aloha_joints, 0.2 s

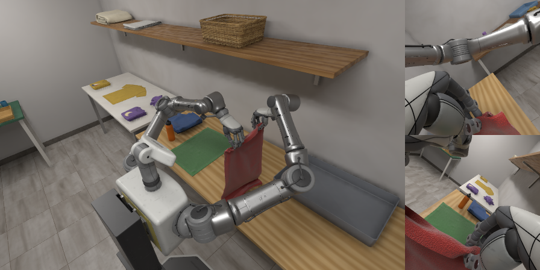R joints 89 50 -42 83 118 -84 -26, 660 -92 452, 0 14 -99, 5 99 14, 1, tips 18 47 131, 26 64 135, 6 65 135, -12 59 131. L joints 100 48 -53 115 117 -60 2, 470 -80 454, -1 -15 -99, 5 99 -15, 0, tips 18 -47 132, 25 -63 135, 6 -62 135, -11 -58 132. Torso joints 693. Base. Camera -189 -608 1131, 54 61 -58, 70 -71 -9
[1.752, 0.845, -0.919, 2.006, 2.036, -1.050, 0.043, 0.00, 0.018, -0.047, 0.132, 0.025, -0.063, 0.135, 0.006, -0.062, 0.135, -0.011, -0.058, 0.132, 1.558, 0.879, -0.734, 1.444, 2.064, -1.463, -0.459, 0.01, 0.018, 0.047, 0.131, 0.026, 0.064, 0.135, 0.006, 0.065, 0.135, -0.012, 0.059, 0.131, 0.693, 0.000, 0.000, 0.000]

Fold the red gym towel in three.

[1.777, 0.890, -0.868, 1.960, 2.126, -1.115, -0.013, 0.00, 0.020, -0.071, 0.120, 0.022, -0.045, 0.127, 0.006, -0.054, 0.131, -0.011, -0.058, 0.132, 1.638, 0.841, -0.749, 1.381, 2.070, -1.473, -0.431, 0.00, 0.020, 0.069, 0.120, 0.023, 0.046, 0.128, 0.006, 0.056, 0.131, -0.012, 0.060, 0.131, 0.692, 0.000, 0.000, 0.000]
